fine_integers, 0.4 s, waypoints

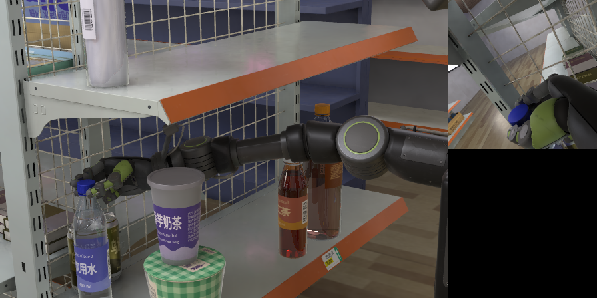R 734 144 789, 14 95 -28, 99 -15 0, 25, tips 16 30 113, 26 72 114, 7 70 114, -12 47 59, -25 44 53. Camera -213 993 1233, 57 -77 -29, -80 -59 -2
73408,14380,78946,-15382,-13207,-11521,2537,1553,2964,11303,2562,7231,11389,693,7012,11448,-1177,4653,5868,-2516,4392,5276

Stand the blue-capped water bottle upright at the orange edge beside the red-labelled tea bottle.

73416,14353,80551,-15360,-13205,-11562,1045,1739,4472,10877,2541,6837,11388,601,6226,11236,-1175,4653,5604,-2520,4494,5109
